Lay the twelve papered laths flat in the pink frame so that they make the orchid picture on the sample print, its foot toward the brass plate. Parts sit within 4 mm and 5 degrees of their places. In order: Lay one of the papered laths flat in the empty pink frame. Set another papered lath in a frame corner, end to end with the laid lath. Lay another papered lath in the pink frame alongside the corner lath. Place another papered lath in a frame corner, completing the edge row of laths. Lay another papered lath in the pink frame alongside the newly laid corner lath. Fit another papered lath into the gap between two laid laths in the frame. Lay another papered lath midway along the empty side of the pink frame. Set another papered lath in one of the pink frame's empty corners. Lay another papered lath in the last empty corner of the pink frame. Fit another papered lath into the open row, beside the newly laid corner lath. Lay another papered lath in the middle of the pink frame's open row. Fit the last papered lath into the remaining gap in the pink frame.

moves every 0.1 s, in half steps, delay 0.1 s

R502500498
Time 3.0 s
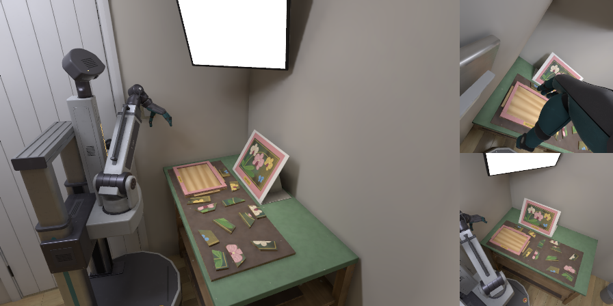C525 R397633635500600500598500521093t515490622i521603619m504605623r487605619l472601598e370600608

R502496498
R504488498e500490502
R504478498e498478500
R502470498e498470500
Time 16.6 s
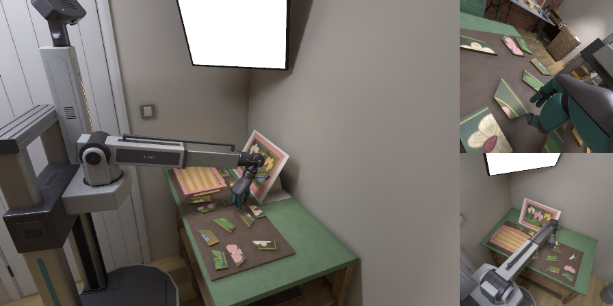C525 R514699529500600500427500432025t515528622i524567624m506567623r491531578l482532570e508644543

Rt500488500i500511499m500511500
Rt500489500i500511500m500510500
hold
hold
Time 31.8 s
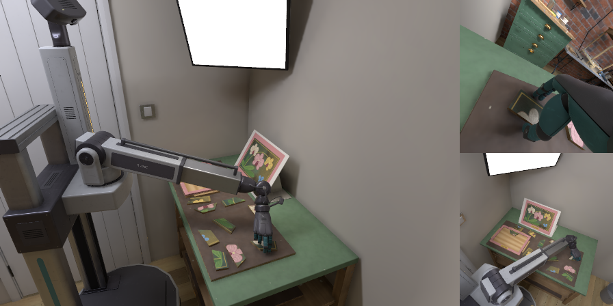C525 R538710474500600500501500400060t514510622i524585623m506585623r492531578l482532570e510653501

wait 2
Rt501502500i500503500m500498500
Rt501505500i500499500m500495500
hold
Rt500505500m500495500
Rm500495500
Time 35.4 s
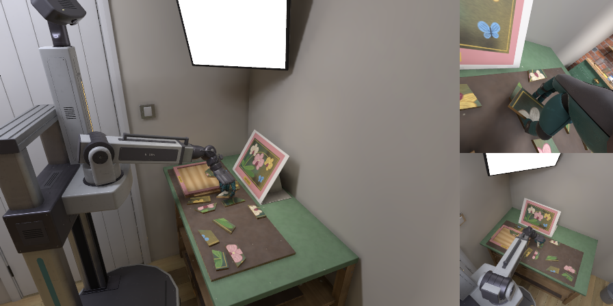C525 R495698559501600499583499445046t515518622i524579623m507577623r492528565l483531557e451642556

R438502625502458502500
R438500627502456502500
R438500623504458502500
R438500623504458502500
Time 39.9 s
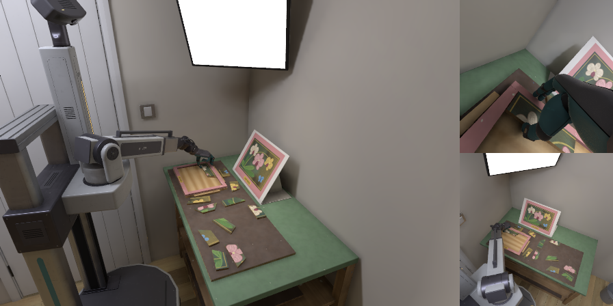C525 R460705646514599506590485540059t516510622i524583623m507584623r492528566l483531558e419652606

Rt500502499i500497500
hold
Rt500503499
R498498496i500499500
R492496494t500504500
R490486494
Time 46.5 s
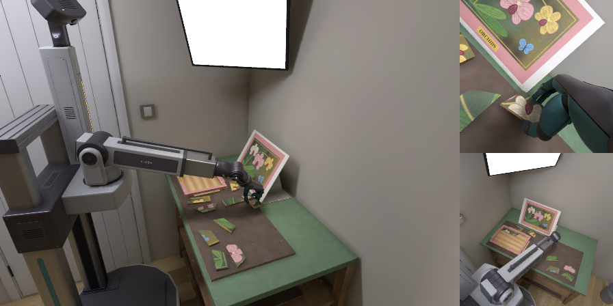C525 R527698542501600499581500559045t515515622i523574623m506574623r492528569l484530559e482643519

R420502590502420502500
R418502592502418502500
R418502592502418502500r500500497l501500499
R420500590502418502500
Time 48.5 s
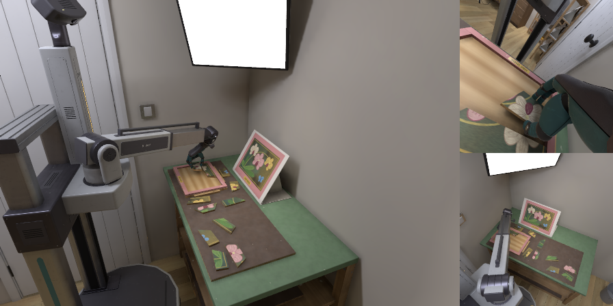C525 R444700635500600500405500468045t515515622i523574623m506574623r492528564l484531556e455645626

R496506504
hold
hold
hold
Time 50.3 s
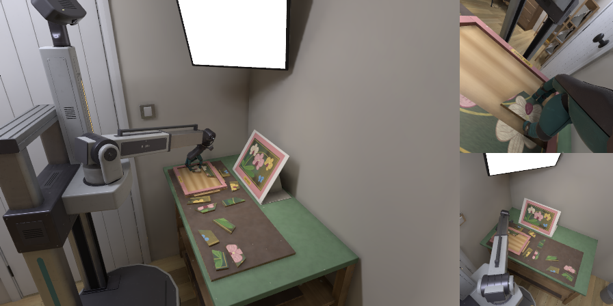C525 R442706637503600502408504462048t515514622i523576623m506576623r493528564l484531556e452649629

R518494506506500488500t500499500i500501500r500500499
R526498509502500494500t500495500i500505500m500505500r500500501l500500501
R530500509t500494500i500508500m500509500r500501506l499500505
R524500508t500497500m500507500l500499507
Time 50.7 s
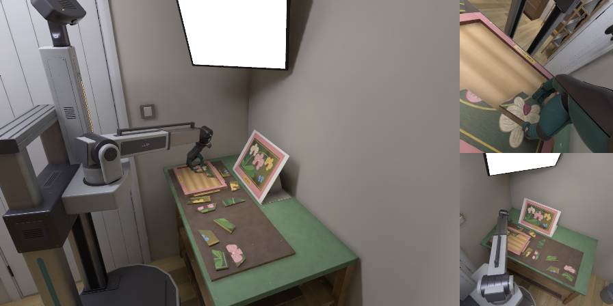C525 R445705638514599506409515462051t515512622i523578623m506578623r492528565l483531556e449646628

R518498506t500501500i500504500l500501509
Rr499502506l500501505
R504500500r499502506l500501504
Rr499501503
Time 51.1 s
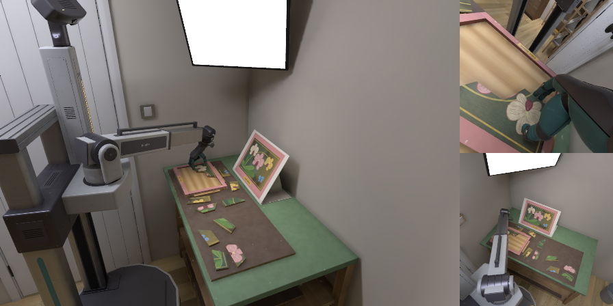C525 R449704640515599506409516462061t515509622i524585623m506585623r492530573l483531565e452646630

Rr500501503l500501502
Rl500501502
R496498496m500499499l500501502
R490496494l500501503
R490486494
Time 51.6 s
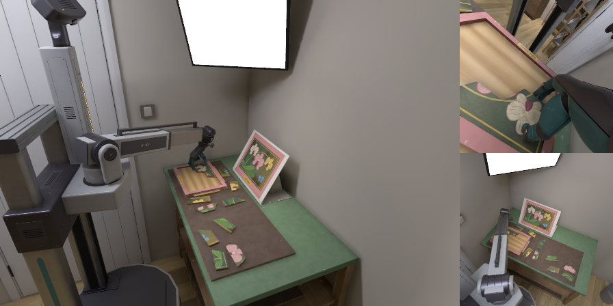C525 R449704640515599506409516462061t515510622i524585623m506585623r491531578l482532568e452646630

R494476494500502502500
R502470490500506504500
R514472482500514506500m500501501l500500501
R527482461500530510500
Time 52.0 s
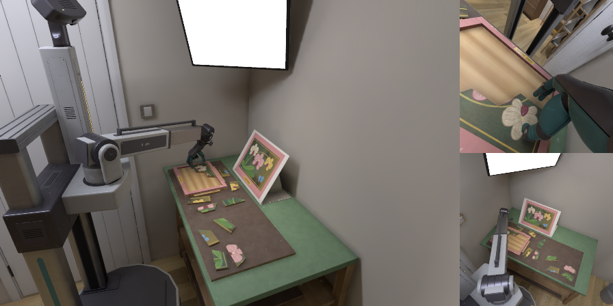C525 R447700638514599506408515464060t515510622i523585623m506584622r491532578l482532570e451642628

R539494441500546514500
R552498421500564516500
R562500405498576516500
R566500397498584512500
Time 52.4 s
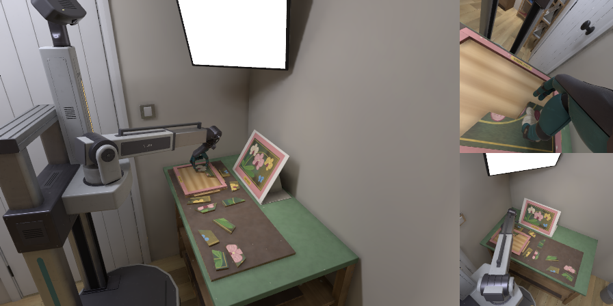C525 R454698627506600502400506496060t515510622i523585623m506586623r491532578l482532570e463642611

R566500395498584508500
R566500393500584504500
R566500395500584500500
R564500397500584498500
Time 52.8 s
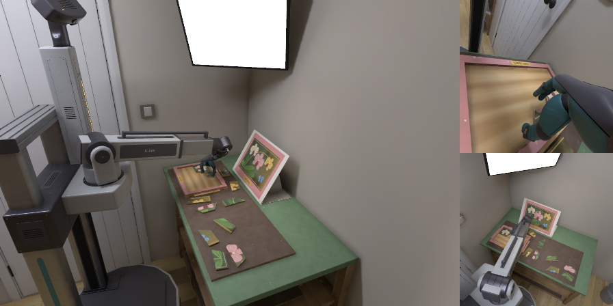C525 R468698604499600500417499555060t515510622i523585623m506585623r491532578l482532570e473643577

R562500399498580498500
R552500411498570500500
R543500429500556498500
R529500453500536498500
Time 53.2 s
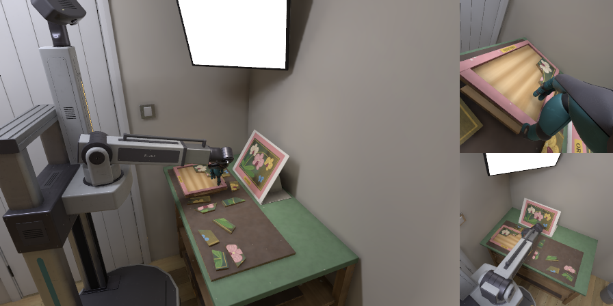C525 R480698583499600500462499592060t515510622i523585623m506585623r491532578l482532570e473643549

R517500474498520498500
R508500490498508498500
hold
hold
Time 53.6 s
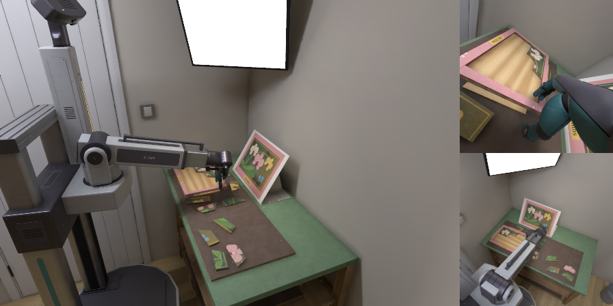C525 R484698577500600500480500598060t515510622i523585623m506585623r491532578l482532570e471642541

B496498500
B486493500
B472486500
B460481500
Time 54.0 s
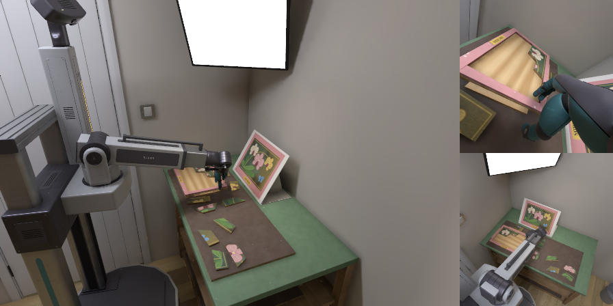C525 R483698575500600500480500598060t515510622i523585623m506585623r491532578l482532570e469642540

B454478500
B453477500
B460480500
B470485500
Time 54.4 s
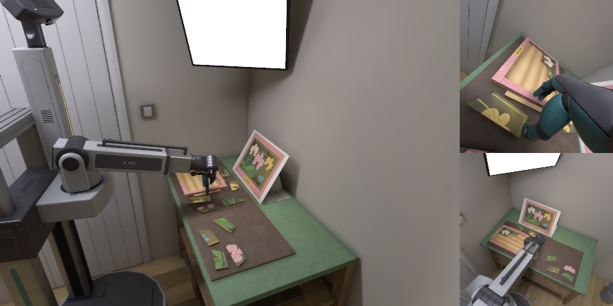C525 R466698562500600500480500598060t515510622i523585623m506585623r491532578l482532570e452642527

B485493501
hold
hold
hold
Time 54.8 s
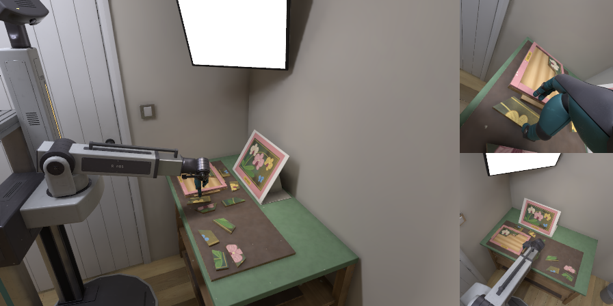C525 R459698557500600500480500598060t515510622i523585623m506585623r491532578l482532570e446642522

hold
hold
hold
hold
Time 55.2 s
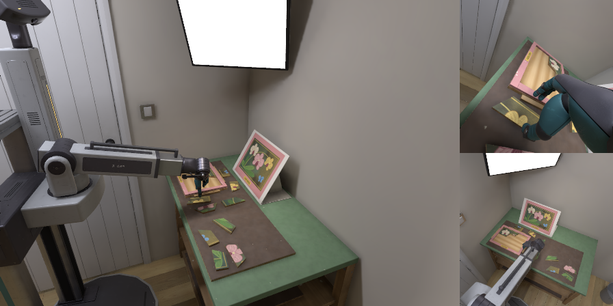C525 R459698557500600500480500598060t515510622i523585623m506585623r491532578l482532570e445642522

R504500490
R504502480
R504518484
R504534494
R502540500
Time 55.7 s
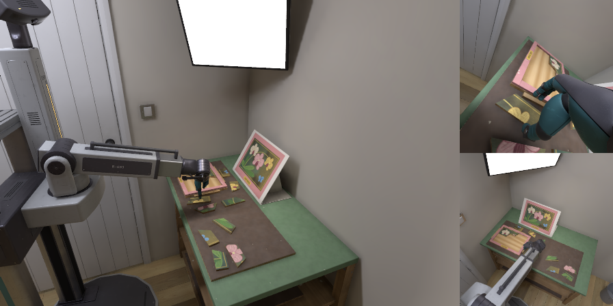C525 R459699555500600500480500598060t515510622i523585623m506585623r491532578l482532570e446643520

R500536498
R502530498
R502524498
R502512498
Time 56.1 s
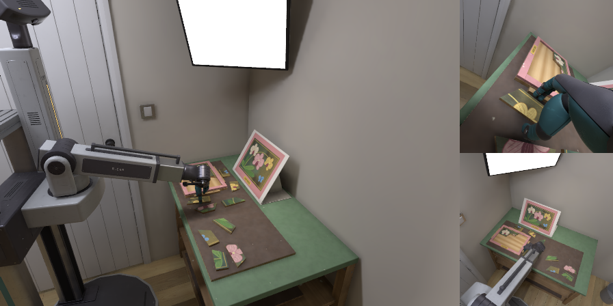C525 R459707555500600500480500598060t515510622i523585623m506585623r491532578l482532570e446650520

R502504496
R504502488
R504502482
R506502480m500498500
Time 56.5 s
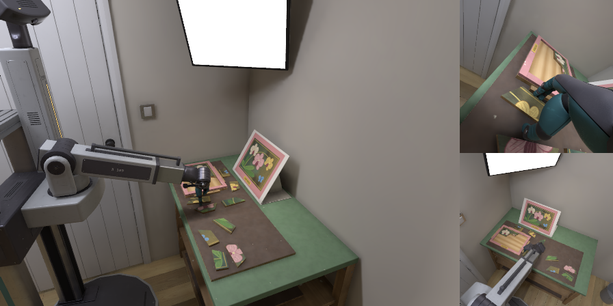C525 R460709554500600500480500598062t515510622i524586623m506587623r491532578l482532570e446651519

R504502484m500498499
R502502498
R498504512m500498499
R498508514i500498500m500498500
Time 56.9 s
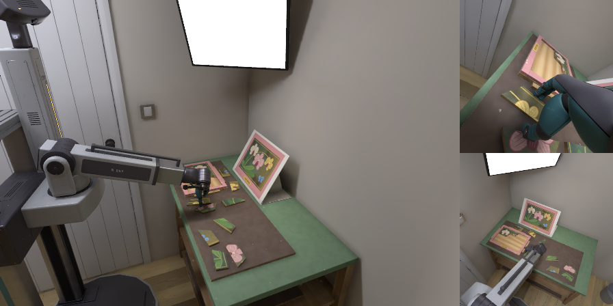C525 R460709552500600500480500598061t515510622i524586623m506585623r491532578l482532570e447651518

R500512508i500499500m500500501
hold
Ri500501500
hold
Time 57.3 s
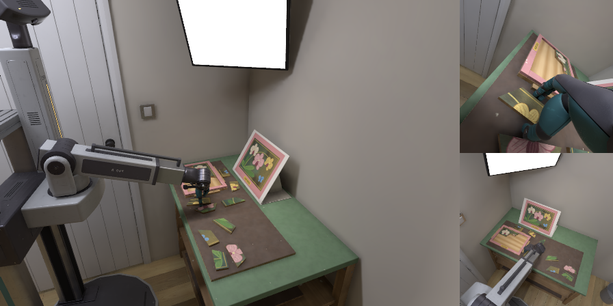C525 R460710554500600500480500598060t515510622i523585623m506585623r491532578l482532570e446652520

hold
Rt500504500i500497500m500496500
Rt500506500i500496500m500495500
Ri500496500m500495500
Ri500496500m500494500
Ri500496500m500494500
Ri500496500m500494500
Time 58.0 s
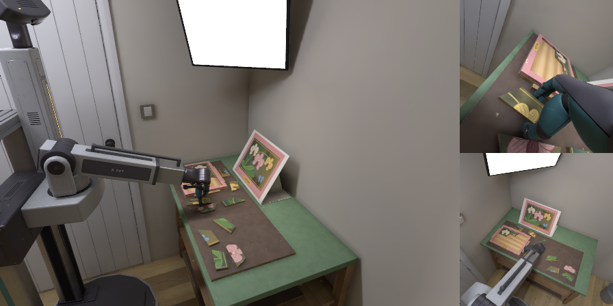C525 R460710554500600500480500598054t515512622i523580623m506580623r491532578l482532570e446652520

Rt500504500i500496500m500494500
Rt500504500i500495500m500494500
Rt500500499i500497500m500493499
Ri501500500m500496499
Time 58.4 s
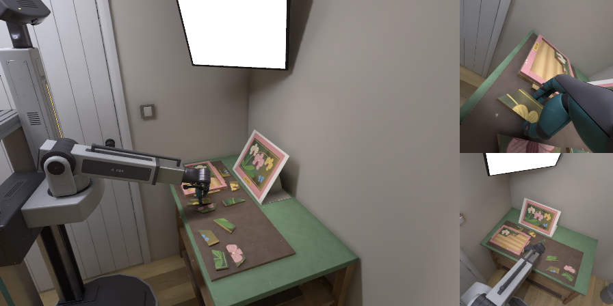C525 R459710554500600500480500598047t515514623i524576623m506576624r491532578l482532570e446652520

Rt500507499i500497500m500496499r500499499
Rt501514498i499494499m500494498r500499496l501499497
Rt501518497i499491499m500491497l501499496
Rr500499496l502499496
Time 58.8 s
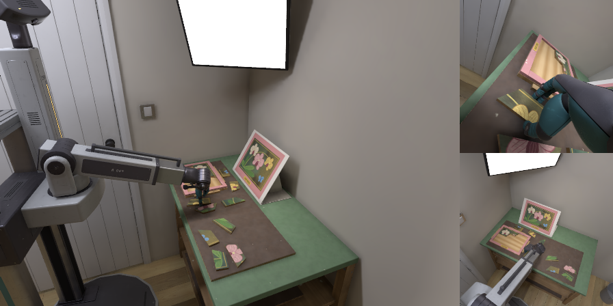C525 R460710554500600500480500598046t515515622i524575623m507575623r492531577l482532568e446652520

R502494498m499490498r500499496l502499496
R502480498i499491499r500499496l501500496
R502464502500502502500r500499496l501499496
R502454508500508502500r500499496l501499496
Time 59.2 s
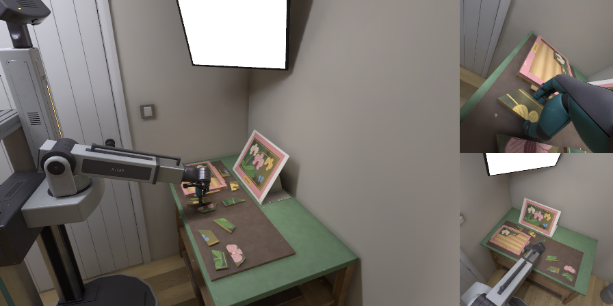C525 R460707554500600500480500598045t515515622i524575623m506574623r492530572l484531563e446651519

R506454524500522500500r500499496l500500497
R513464542500538500500
R517478560500554500500r500499496l500501499
R521490578502568500500r500500496l500501498
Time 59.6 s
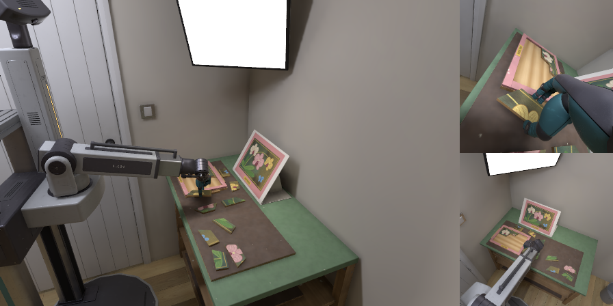C525 R461699561499600499500501600045t515515622i524575623m506574623r492529569l483530559e444643523

R524498586502578498500
R524500592500582498500
R524500592500582498500r500500497
R524498592502582498500
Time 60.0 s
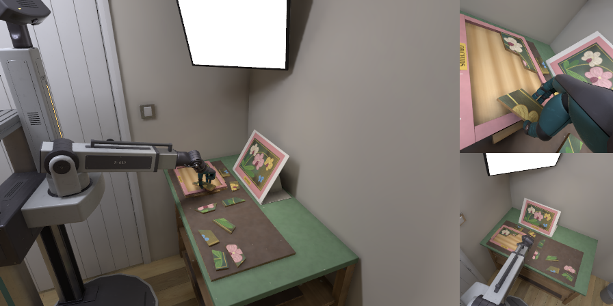C525 R466698579498600499554502584045t515515622i524575623m506574623r492529566l483531557e435642538

R522502586502576498500
R519510574502562496500
R515516554500546496500
R509518532500530498500
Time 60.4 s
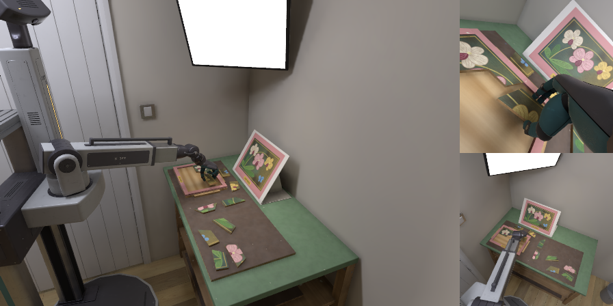C525 R470700596499600500588501547045t515515622i524575623m506574623r492529565l483531556e430643560

R506514514500516498500
hold
R502502500
hold
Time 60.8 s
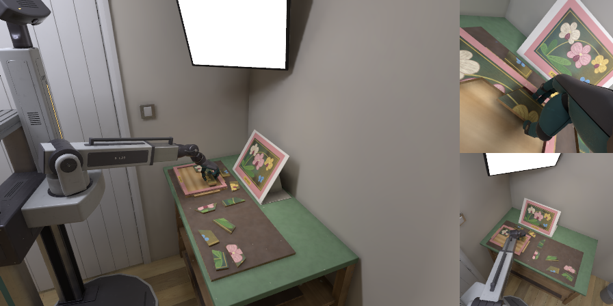C525 R471702599500600500593500538045t515515622i524575623m506574623r492529565l483531556e429646568

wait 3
R500500498
hold
R500500498
hold
hold
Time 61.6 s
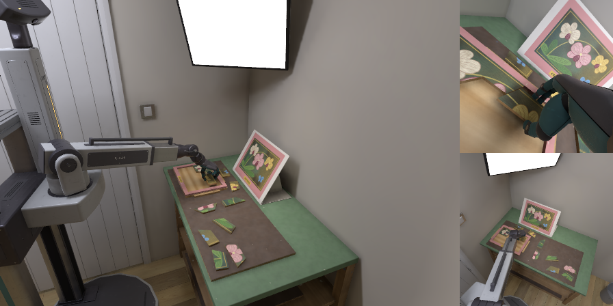C525 R471702599500600500592500538045t515515622i524575623m506574623r492529565l483531556e429646568

R504504496500496502500
R506510492500494502500
R506516494
R504518496
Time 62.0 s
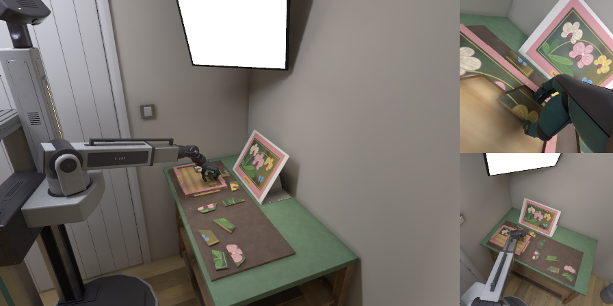C525 R471704598499600500591501540045t515515622i524575623m506574623r492529565l483531556e430647567

R502516496
R502512496
R504506496
hold
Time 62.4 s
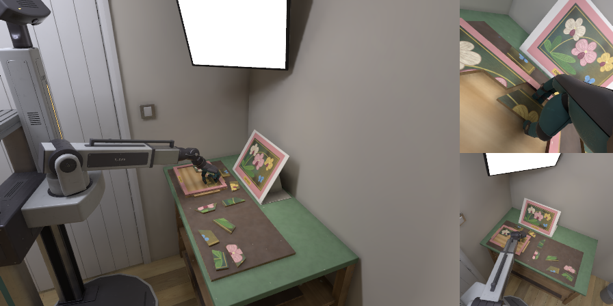C525 R471707598499600500591500541045t515515622i524575623m506574623r492529565l483531556e430650566

R502502498
hold
Rt500512498i499494499m500494498
R502500498t500504500i500498500m500498500r500500499
R502498498502500498500t500499500i500501500m500501500r500500501
R500494498506500488500r499500500
R498490498510500478500i500501500m500501500r500500499
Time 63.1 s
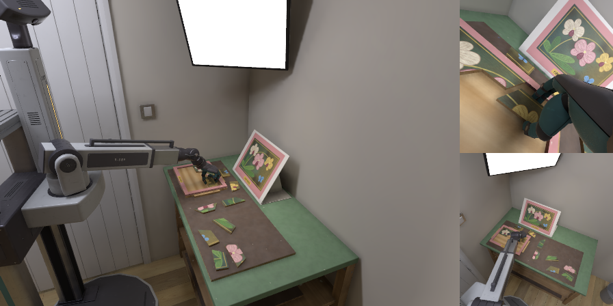C525 R472706598501600501591498540048t515513622i524576623m506575623r492528565l483531557e430650566

R506490500510500480500t500499500i500501500m500501500r500500499
R518494506506500488500t500497500i500503500m500503500
R528498509502500494500t500493500i500508500m500508500r500500503l500499504
R532500511t500495500i500508500m500509500r500501505l499500505
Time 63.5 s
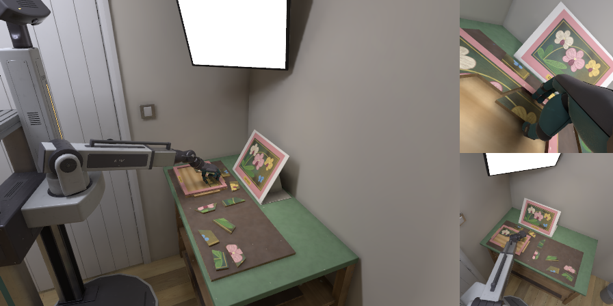C525 R474705599513599506590485540052t515511622i524578623m506578623r492528565l483531557e426652564

R526500510r500501505l499501509
R518500506l500501508
R510500502t500501500m500500499r499501503l500501505
Rr499501503
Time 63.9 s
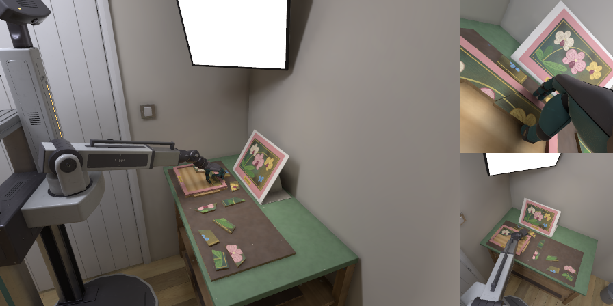C525 R479705600514599506590485540064t515507622i524585623m506586623r492530572l482531565e430652566

Rr499501503l500501502
Rr500501503l500501502
Rr500501503l500501502
R496498496
R490496494t500501499r500500502l501500503
R490486494
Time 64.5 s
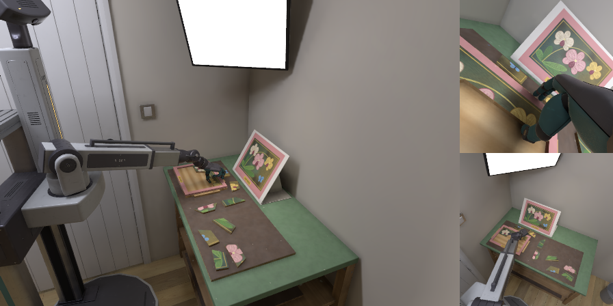C525 R478705600514599506590485540063t515508622i524585623m506585622r491531577l481533568e430652566

R494476494t500501500l500500501
R506472494500502502500t500502500l500500501
R520472494498504506500
R542482491496510510500t500501500
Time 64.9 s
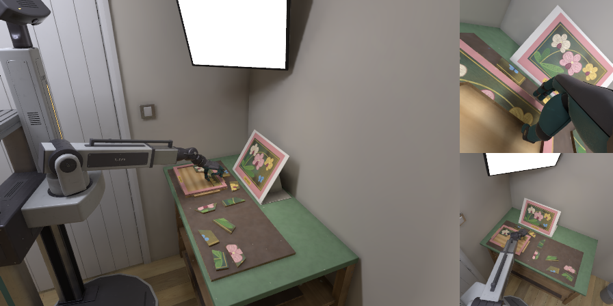C525 R477701599514599506591485540061t515509622i524585623m506585622r491531579l482532570e429649565

R564494487496516514500
R588500482496520514500
R602500480496524514500
R592508480496522510500
